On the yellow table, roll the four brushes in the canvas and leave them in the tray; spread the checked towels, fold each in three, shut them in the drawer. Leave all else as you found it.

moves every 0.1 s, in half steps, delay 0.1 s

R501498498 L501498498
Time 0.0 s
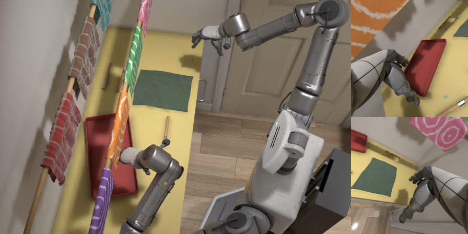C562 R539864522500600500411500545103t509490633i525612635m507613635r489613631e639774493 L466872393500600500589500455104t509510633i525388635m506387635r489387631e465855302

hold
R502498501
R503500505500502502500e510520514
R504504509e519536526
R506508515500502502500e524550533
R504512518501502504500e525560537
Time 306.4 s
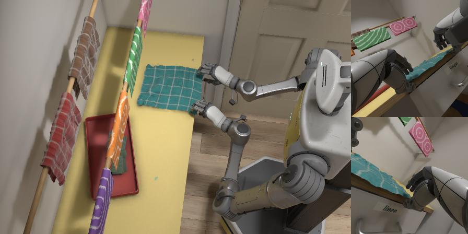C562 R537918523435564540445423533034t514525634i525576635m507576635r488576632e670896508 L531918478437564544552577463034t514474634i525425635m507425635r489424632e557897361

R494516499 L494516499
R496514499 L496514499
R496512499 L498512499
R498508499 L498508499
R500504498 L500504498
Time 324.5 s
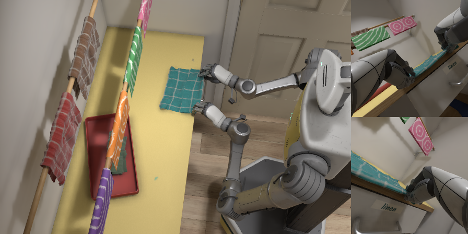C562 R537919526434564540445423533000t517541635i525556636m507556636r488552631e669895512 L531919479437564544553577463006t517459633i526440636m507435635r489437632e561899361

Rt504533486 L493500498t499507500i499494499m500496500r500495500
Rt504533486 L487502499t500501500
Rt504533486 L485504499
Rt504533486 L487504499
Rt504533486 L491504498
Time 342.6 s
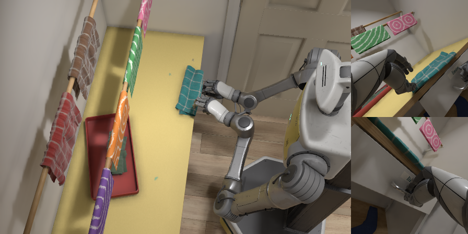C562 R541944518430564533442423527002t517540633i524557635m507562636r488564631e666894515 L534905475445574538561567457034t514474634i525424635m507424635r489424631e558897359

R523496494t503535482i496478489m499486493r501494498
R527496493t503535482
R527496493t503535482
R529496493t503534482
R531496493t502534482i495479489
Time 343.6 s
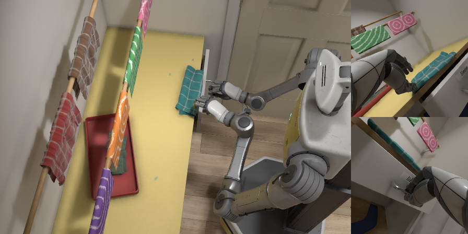C562 R550945517430564533442423526003t517541633i525557635m507563636r489564631e673891516 L534905475445575538561567457034t514474634i525424635m507424635r489424631e558897359

R546496493t502534482
R548496493t502534483
R552496492t502534483
R553496491t502534483
R555496491t502534483
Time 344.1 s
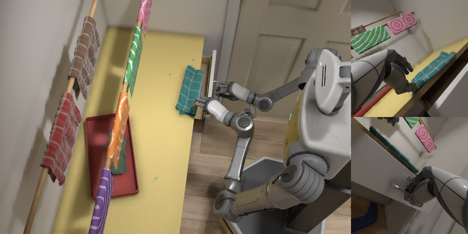C562 R560945516430564533442423526003t517541633i525557635m507563636r489564631e680887516 L534905475445575538561567457034t514474634i525424635m507424635r489424631e558897359

R557496490t502534483
R559496490t502534483
R564496491t502534483
R566496491t502534483
R568496490t502534483
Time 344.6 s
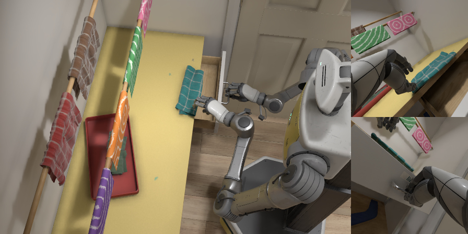C562 R572945514430564533442423527003t517541633i525557635m507563636r489564631e688882517 L534905475445574538561567457034t514474634i525424635m507424635r489424631e558897359

R568496490t501534483
R564496491t501534483r500493497
R553496491t501534483
R537496493t501534483i496479490
R524496496t501534483r500494498
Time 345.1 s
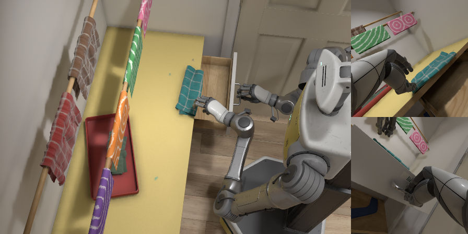C562 R585945513430564533442423526003t517541633i525557635m507563636r489564631e695876517 L534905475445574538561567457034t514474634i525424635m507424635r489424631e558897359

Rt501534483
Rt501534482i496478489
Rt501534483
Rt501534483
Rt501534483i495480490
R512496497t501534483m499485492
R516496496t501534483
R521496495t501534483
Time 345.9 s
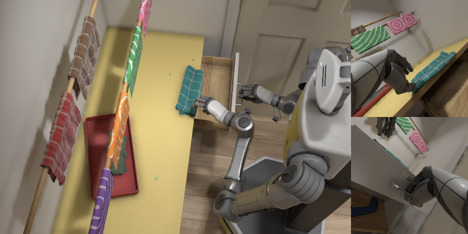C562 R587945513430564533442423526003t517541633i526557636m507563636r489564631e696875517 L534905475445574538561567457034t514474634i525424635m507424635r489424631e558897359

R524496496t501534483
R519496495t501534483
R516496496t501534483
Rt501534483
Rt501534483
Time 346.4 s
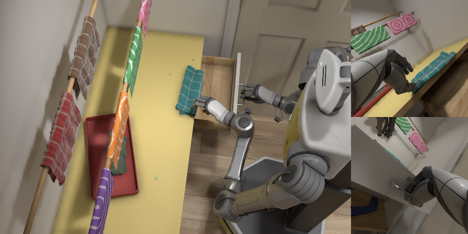C562 R589945512430564533442423527003t517541633i526557636m507563636r489564631e697875517 L534905475445574538561567457034t514474634i525424635m507424635r489424631e558897359

Rt501534483
Rt501533483
Rt501533483
R514496497t501533483
R521496495t501533483
R530496495t501533483
R532496495t500533483
R532496495t500533483
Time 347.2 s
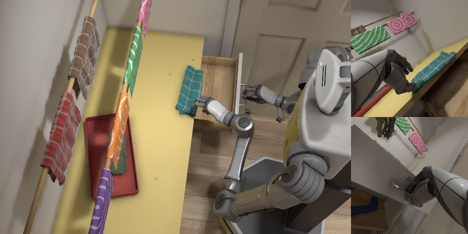C562 R592945512430564533442423527003t517541633i526557636m507563636r489564631e698874517 L534905475445575538561567457034t514474634i525424635m507424635r489424631e558897359

R530496495t500533483
R532496495t500533483e519488491
R532496495t500533483
R528496495t500533483
Rt500533483
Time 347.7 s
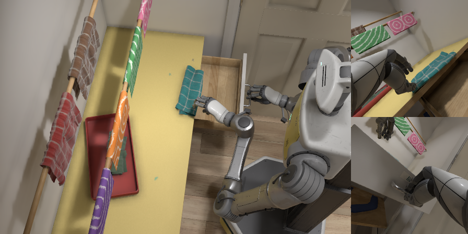C562 R597945511430564533442423527003t517541633i526557636m507563636r489564631e701872516 L534905475445574538561567457034t514474634i525424635m507424635r489424631e558897359

Rt500533483
Rt500533483
Rt500533483
R516496496t500533483
R521496495t500533483
R530496495t500533483
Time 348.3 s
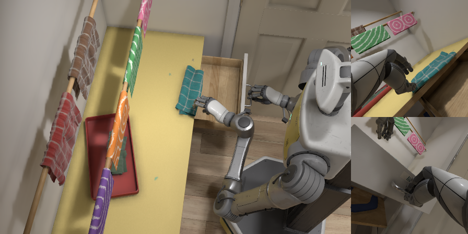C562 R598945511430564533442423527003t517541633i526557635m507563636r489564631e701871516 L534905475445575538561567457034t514474634i525424635m507424635r489424631e558897359

R532496495t500533483
R532496495t500533483
R530496495t500533483
R530496495t500533483
R530496495t500533483
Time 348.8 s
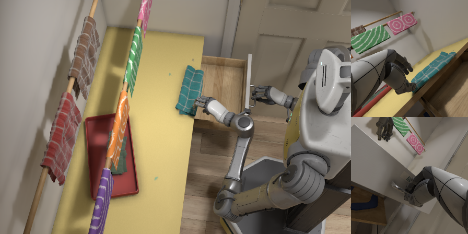C562 R603945511430564533442423527003t517541633i526557635m507563636r489564631e703869516 L534905475445574538561567457034t514474634i525424635m507424635r489424631e558897359

R528496495t500533483
Rt500533483
Rt500533483
Rt500533483
Rt500533483
Rt499518494i497490496m499492497r500497499
Rt500501500i500499500m500499500r500499500
Rt500499500i500501500m500501500r500501500
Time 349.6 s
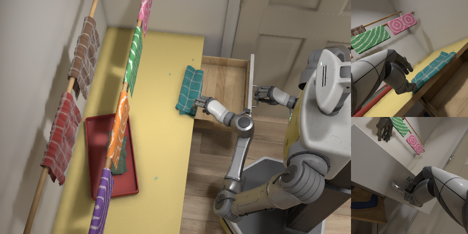C562 R606945510430564533442423527003t517540633i526557636m507563636r489564631e705868515 L534905475445574538561567457034t514474634i525424635m507424635r489424631e558897359

Rr500501500
Rt500499500i499499499m500500499r500501500
Rt500499500i499498499r500502500
Rt499495500i499502499m500503499r500505500
Rt499492500i499511499m499506498r500508500
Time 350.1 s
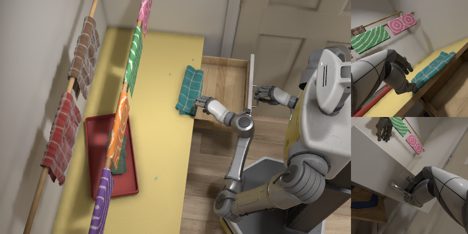C562 R607944510431564532442423527009t517539634i527562637m507567637r489566631e705867515 L534905475445574538561567457034t514474634i525424635m507424635r489424631e558897359

Rt498489500i499516498m499510498r500511500
Ri499513498m499507499
R500498498i499505500m500503501
Ri500499501m500499501r499500500
Ri500498501r500498500
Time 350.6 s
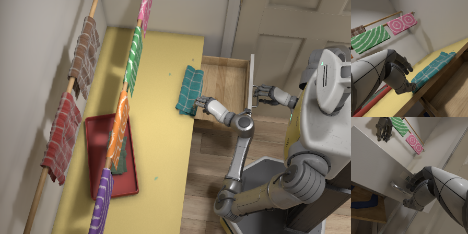C562 R607944510431564532442423527032t515527634i525577635m506576635r489578631e705867515 L534905475445574538561567457034t514474634i525424635m507424635r489424631e558897359

Rr500497500
R500498498
hold
hold
R500498500
hold
R500498498
R500498498
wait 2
R507498494
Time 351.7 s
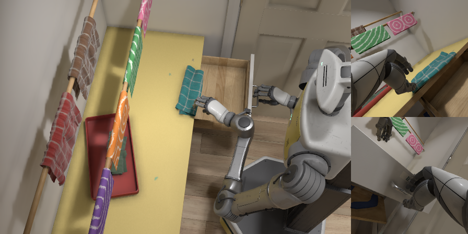C562 R607944510431564532442423527031t515527634i525575635m506575635r489575631e705867515 L534905475445574538561567457034t514474634i525424635m507424635r489424631e558897359

R514496490
R521490487
R525482486
R525476486
R520472491
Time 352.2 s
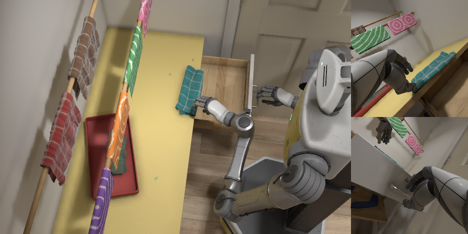C562 R611942508431564532442423527031t515527634i525575635m506575635r489575631e707865515 L534905475445574538561567457034t514474634i525424635m507424635r489424631e558897359

R517466494
R514460497
R513450501
R509442504
R507446504
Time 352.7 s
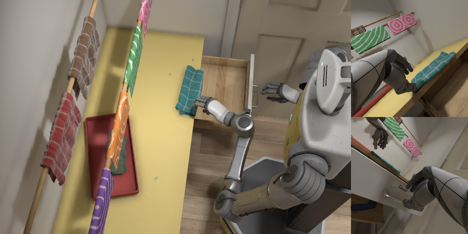C562 R615932507431565532441424527031t515527634i525575635m506575635r489575631e712857517 L534905475445574538561567457034t514474634i525424635m507424635r489424631e558897359

R505458505
R502476501
hold
R500498498
hold
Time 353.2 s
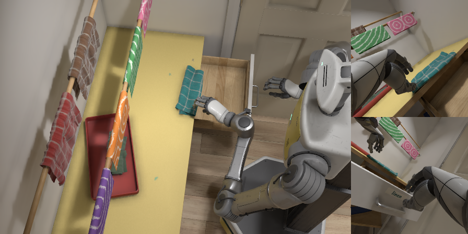C562 R616925508431564532442424527031t515527634i525575635m506575635r489575631e714850520 L534905475445574538561567457034t514474634i525424635m507424635r489424631e558897359

hold
hold
R492480500500504498500t499496501i500504500m500505500r500505500 Lt499504500i500496500m500496500r500496500
R482458500499508494500t499494500i500506500m500506500r500506500 Lt499505500i500495500r500495500
R466438504496510491500t499495500i500505500 Lm500496500
R454432505493512489500
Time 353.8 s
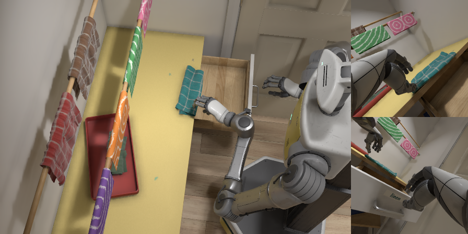C562 R614921509433566534441425529038t514524634i525578635m506578635r489579631e714849520 L534905475445574538561567457040t514477634i525421635m507421635r488421631e558897359

R444444507494512491500
R438464509497508495500
R429476513500504498500
R421482515
R416486518
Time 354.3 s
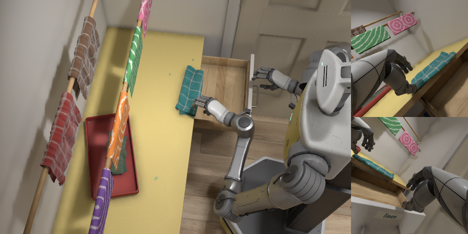C562 R599909511441572536438431537043t514521634i525581635m506580635r489581631e714852518 L534905475445574538561567457044t514479634i525419635m507419635r488419631e558897359

R412488517
R411490515
R411492515
R409498514e427564513
R406502512e417562516 L500500500
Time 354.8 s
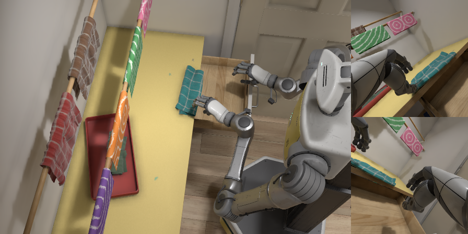C562 R576907516441572536438431537043t514521634i525581635m506580635r489581631e701869519 L534905475445574538561567457044t514479634i525419635m507419635r488419631e558897359

R402506513e413562513 L497510503500500502500
R402508513e410556509 L493522506503500503500
R406510510e412550509 L490534509503500503500
R416512508e419540505 L488540509503500503500
R434514508e435530503 L487536505503500503500
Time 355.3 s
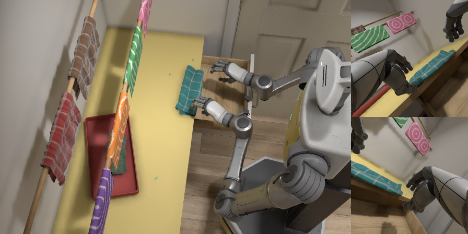C562 R551909520441572536439430537043t514521634i525581635m506580635r489581631e678884522 L533910476444573539560568458044t514479634i525419635m507419635r488419631e558897360

R452516505 L488530503
R468518504 L487526499
R480522501 L489522498
R485524499 L491518498
R489528498 L494514499
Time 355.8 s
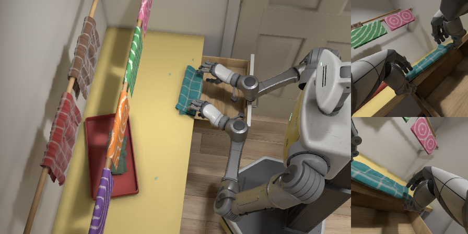C562 R538914522441572536439430537043t514521634i525581635m506580635r489581631e667890521 L529918478443572540559570459044t514479634i525419635m507419635r488419631e558898360

R494524499 L496508499
R500518498
R501508498
hold
hold
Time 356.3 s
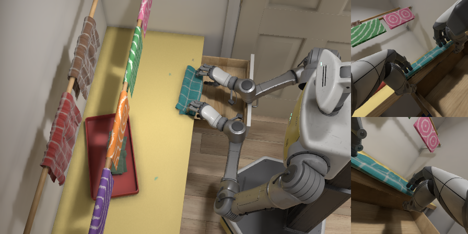C562 R537920522441572536439430537043t514521634i525581635m506580635r489581631e665892519 L528920478443572540559570459044t514479634i525419635m507419635r488419631e559898360

R500502498 L500504498
R498506499 L498508499
R498510499 L498510499
R498508499 L498510499
R500506498
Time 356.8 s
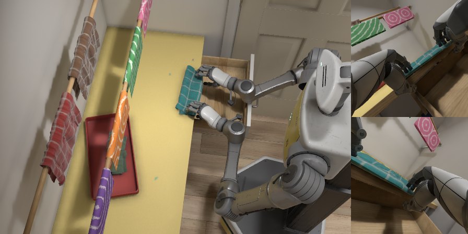C562 R536921522440572536439430537043t514521634i525581635m506580635r489581631e665892519 L527922478443572540559570459044t514479634i525419635m507419635r488419631e559898360

hold
R500510502
hold
hold
R499502502500500500500 L497502503
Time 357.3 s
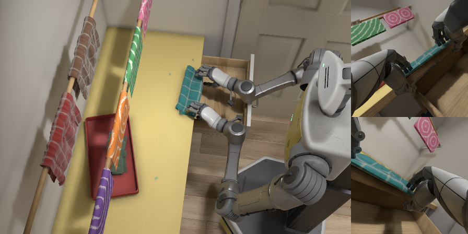C562 R536921521440571536439430537043t514521634i525581635m506580635r489581631e664892518 L528923477443572540559570459044t514479634i525419635m507419635r488419631e559898361

hold
hold
hold
hold
R498496500500500500500
R498488500
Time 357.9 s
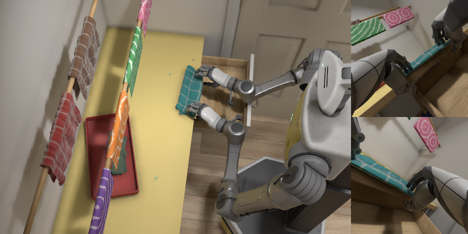C562 R536921521439571536440429537043t514521634i525581635m506580635r489581631e664893518 L527923477443572540559570459044t514479634i525419635m507419635r488419631e559898360

R498482500 L500500500
R503482497 Lm500500501
hold
hold
Lm500501500
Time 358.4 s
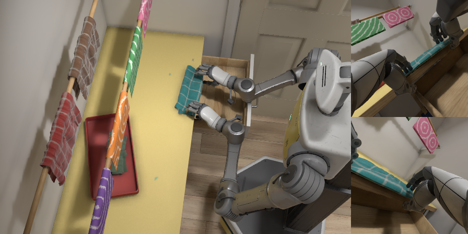C562 R535918521439571536440429537043t514521634i525581635m506580635r489581631e665892519 L527923478443572540559570459045t514479634i525419635m507418636r488419631e559898360

Lm500502500
R502506500t500503500i500497500m500497500r500497500 L502498500t501497500i500503500m500504499r500503500
R504520501500500498500t501505500i500495500m500495500r500495500 L506496501t501495500i500505500m500506499r500505500
R507526502499500496500i500495500m500495500 L511496502r500505500
R509514502t501504500i500495500m500495500r500495500 L513496501t501496500i500505500m500505500r500505500
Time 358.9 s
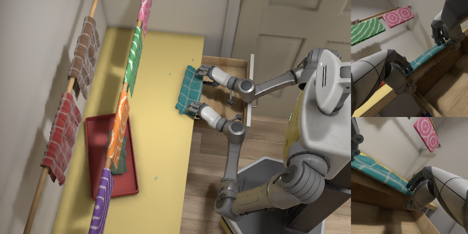C562 R536921522440571536439430537036t514524634i525577635m506577635r489577631e665892518 L528923478443572540559570459039t514476634i525422635m507422635r489422631e559898361

R508500500t500503500i500495500m500495500r500495500 L510496500t501496500i500505500m500505500r500505500
R509498502t500503500i500495500m500494500r500495500 L510496500i500505500m500505500r500505500
R506496501t500503500i500494499m500498499r500495500 L512496499t501496500i500505500m500505500r500505500
R506496499t501503500i500494500r500495500 L512496499t501496500i500506500m500506500r500505500
R506496499t501503500i500494500r500495500 L510496500i500506500m500506500r500505500
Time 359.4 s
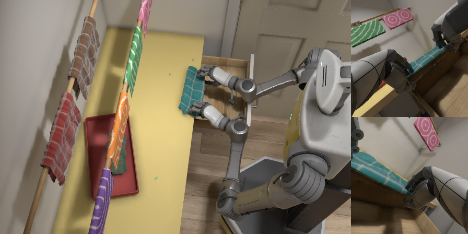C562 R537921522440572536438430537027t515529634i525571635m507574636r489570631e666892519 L531921478443572540559570459028t515471634i525427636m507427636r489430631e560899361

R506494501t501503500i499494500r500495500 L512494499t501496500i499506499m500506499r500505500
R504494501t501503500i499492499r500495500 L510496500i499507499m500507499r500505500
R502494500t501503500i499492499r500495500 L504496501t501496500i500506499m500506499r500505500
R498494500t501503500i500493499r500495500 L498496500t501496500m500506500r500505500
R496494501t501503500i500494500r500495500 L496494501i500504500m500506500r500506500
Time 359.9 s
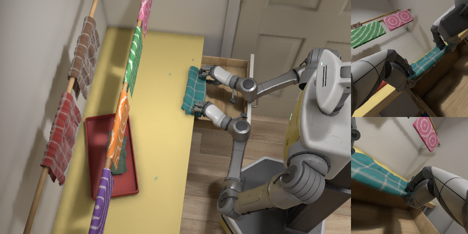C562 R538920523441572536438431537018t516533634i525563636m507574635r489562631e667891519 L532920479443572540559570459015t516466634i525436635m507434636r489437632e561899361

R496494501t501503500i500495500r500495500 L496494501t501496500i500504500m500506499r500506500
R496492501t501503500i500495500r500495500 L496494501t501496500i500504500m500506499r500506500
Rt501504500i500494499r500495500 L498494500i500505500m500506499r500506499
R498494499i500494499r500495500 Lt501496500i500505500m500506500r500506499
R500496498t501504500i500495499r500496500 Lt501496500i499505500m500506500
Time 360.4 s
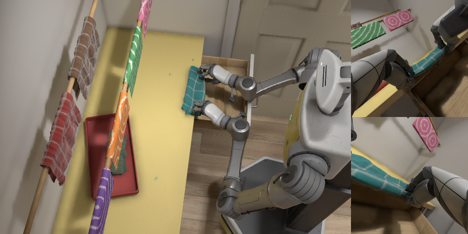C562 R537919523441572536438431537011t516537634i525555636m507574635r489555632e666891520 L531919479443572540559570459004t517461634i525441636m507441636r489445632e561899362

Rt501505500 Lt501495500i499506499m500506499
Rt501506500 Lt501494500i499507499m499507499
Rt501507499 Lm499503498
Rt501508499 L500502498t502487496i498508497m499507497
Rt501507498i498497499m500499500r500506500 Lt503475490i496515494m499511494
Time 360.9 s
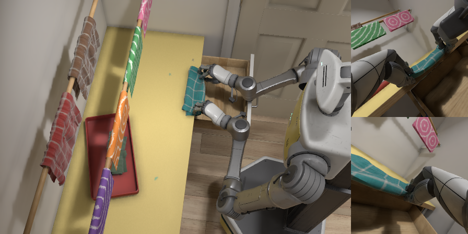C562 R537918523441572536438431537009t517539635i526554636m507574635r489552632e666891520 L532918479443572540559570459001t517460636i526444636m506443637r488448631e561899362

Rt502518494i497491497m500496499 Lt504467485i495520492m499514494
Rt503528488i495484493m500492498 Lt504467486
Rt504531487i495481492m500492498 Lt504468486
Rt504530486 Lt504467485
Rt504530487i497480491r500499500 Lt504467485
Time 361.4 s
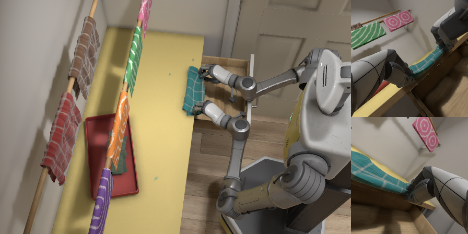C562 R537918523441572536438431537002t517542635i524556636m507566633r489558632e666891520 L532918480443571540558570459000t517460636i524445636m506444637r489448631e561899362

R498500499t504530486m500499499 Lt504467485
Rt504530487 Lt504467485
Rt503529487 Lt504467485
Rt503529487 Lt504466485
Rt503528487 Lt504466485
Rt503528487 Lt504466485
R501498498t503528487 L501502498t504466485
R504494499t503528487 L503498497t504466485
R510488498t503528487 L509492496t504466485
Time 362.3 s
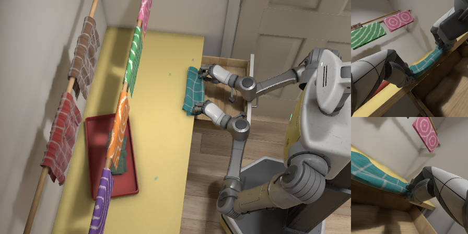C562 R537918523441572536438431537000t518544634i526557637m507565632r489557632e666891519 L532918480443572540558570459000t517460636i524445636m506444637r489448631e561899362

R516482496t503528487 L515484494t504466485
R521478495500500498500t503528487e515486511 L521478495500500498500t504466485e500500502
R524474496497500497500t503528487e516482517 L524474496497500495500t504466485
R526474496497498495500t503528487 L526472496497498495500t504466485
R530472495497498495500t503528487 L530472495497498495500t504466485
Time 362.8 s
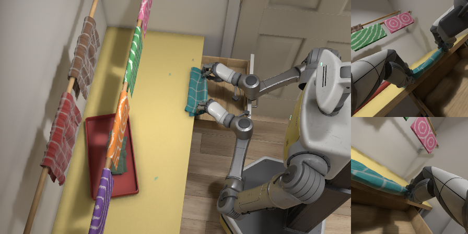C562 R541914523441573535437432538000t518545634i526557637m507565632r489557632e670889521 L536914479444573539560568458000t517460636i524445636m506445637r489449631e562899362

R532474495497498495500t503528487 L532474495497498495500t504466485
R532476496497498495500t503528487 L532476496495498495500t504466485
R537480508496498493500t503528487 L536478506494496493500t504466485
R540480519496498491500t503528487 L539480517494496491500t504466485
R534486529496498491500t503528487e525452537 L536484529494498491500t504466485e519500547
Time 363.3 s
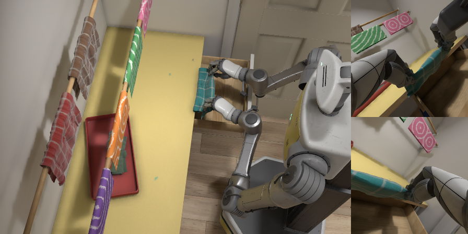C562 R549908523445578531433437539000t518545634i526557637m507565632r489557632e677882525 L544908479448578535564563457000t517460636i524445636m506445637r489449631e567901366

R522492534496498491500t503528487 L525490535494498493500t504466485
R511500538496498491500t503528487 L513500538494498491500t504466485
R505506540496498491500t503528487 L505508540496496491500t504466485e501488549
R504510534496498493500t503528487 L504512534496498493500t504466485e485482543
R502510526497500495500t503528487 L502512526497498495500t504466485e483484533
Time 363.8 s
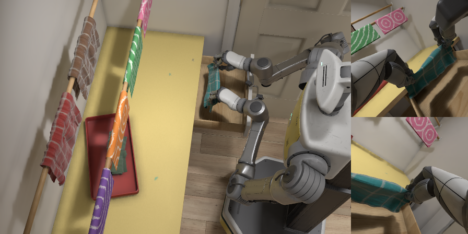C562 R555908532451583526427445540000t518545634i526557637m507565632r489557632e681871534 L549908488453583530570555455000t517460636i524445636m506445637r489449631e571900378

R501506514t503527487 L501508512t504466485
Rt503527487 L501500504t504466485
Rt503527487 Lt504466485
R501498498t503528487 L501498498t504466485
Rt503527487 Lt504466485
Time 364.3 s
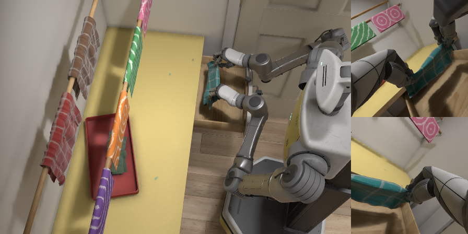C562 R555910536453585525425447541000t518545634i526557637m507565632r489557632e681869536 L549910492455585528572553455000t517460636i524445636m506445637r489449631e569898383

Rt503527487 Lt504466485
Rt503527487 Lt504466485
Rt503527487 Lt504466485
Rt503527487 Lt504466485
Rt503527487 Lt504466485
Rt503527487 Lt504466485
Rt503527487 Lt504466485
Rt503527487 Lt504466485
Rt503527487 Lt504466485
R500500500t503527487 L500500498t504466485
R497510503t503527487 L496510501t504466485e488492503
R491522504500498502500t503527487 L489522507t504466485e477488506
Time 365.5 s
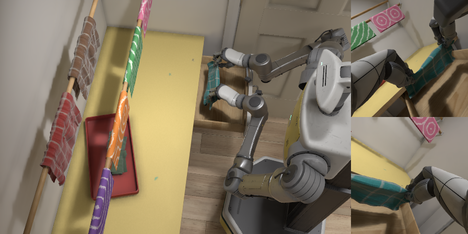C562 R555910536453585525426447541000t518545634i526557637m507565632r489557632e681869536 L549910492455585528572553455000t517460636i524445636m506445637r489449631e569898382

R483536508t503527487 L484534510500498502500t504466485e469482509
R480542511502500501500t503527487 L480542511502498501500t504466485e466480512
R477544508502500501500t503527487 L479544507502498501500t504466485e464478511
R478542501t503527487 L476544502t504466485e465478508
R478540501501500504500t503527487 L477542499500500502500t504466485e465476508
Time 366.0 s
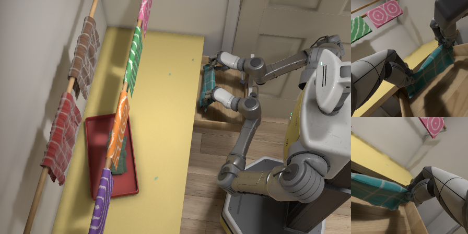C562 R549921538452584526426446539000t518545634i526557637m507565632r489557632e677875533 L544920495453584528572555457000t517460636i524445636m506445637r489449631e561894385

R482540500t503527487 L480538501t504466485e469476509
R487538499t503527487 L487536499t504466485e478482511
R494534499t503527487 L494534499t504466485e492492508
R500532500499500496500t503527487 L500532498499500496500t504466485e503500505
R504528499497500495500t503527487 L503530497497500495500t504466485e509504504
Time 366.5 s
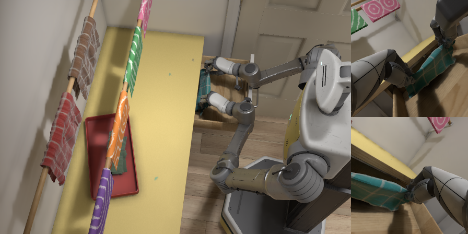C562 R546931539451583526427445539000t518545634i526557637m507565632r489557632e673883527 L540931495453583529571555457000t517460636i524445636m506445637r489449631e555889386

R508526498496500493500t503527487 L508528498496500493500t504466485e509504504
R510524498496500493500t503527487 L508526498496500493500t504466485
R514528497496500491500t503527487 L512524497496500493500t504466485
R518532496496500491500t503527487 L514522499494500493500t504466485
R523536494493500489500t503527487 L514520499494500491500t504467485
